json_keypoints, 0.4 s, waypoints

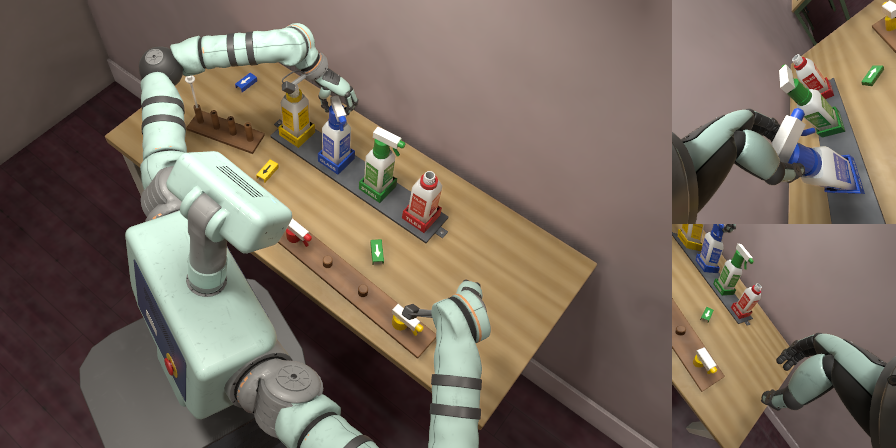R 429 -258 307, 0 0 -100, 87 50 0, 40, tips 12 13 105, 20 65 106, 6 66 105. L 531 330 207, 1 0 -100, -77 64 0, 29, tips 13 -17 104, 20 -58 105, 5 -59 105. Base. Camera -6 -550 1385, 27 44 -85, 86 -51 0
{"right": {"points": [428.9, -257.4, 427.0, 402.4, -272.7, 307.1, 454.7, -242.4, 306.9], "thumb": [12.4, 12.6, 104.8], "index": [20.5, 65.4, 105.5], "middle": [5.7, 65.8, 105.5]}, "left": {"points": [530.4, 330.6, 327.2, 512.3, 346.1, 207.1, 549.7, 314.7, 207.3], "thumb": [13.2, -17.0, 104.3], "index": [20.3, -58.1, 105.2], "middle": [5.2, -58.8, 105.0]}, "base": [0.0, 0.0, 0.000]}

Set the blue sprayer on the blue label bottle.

{"right": {"points": [429.1, -257.7, 426.9, 402.5, -272.8, 307.0, 454.9, -242.5, 306.8], "thumb": [12.5, 12.4, 104.8], "index": [20.4, 65.4, 105.5], "middle": [5.7, 65.9, 105.5]}, "left": {"points": [530.8, 331.5, 329.4, 510.7, 348.3, 209.2, 552.1, 313.2, 209.6], "thumb": [13.3, -14.0, 104.5], "index": [20.2, -61.5, 105.3], "middle": [5.2, -61.7, 105.3]}, "base": [0.1, -0.1, 0.000]}
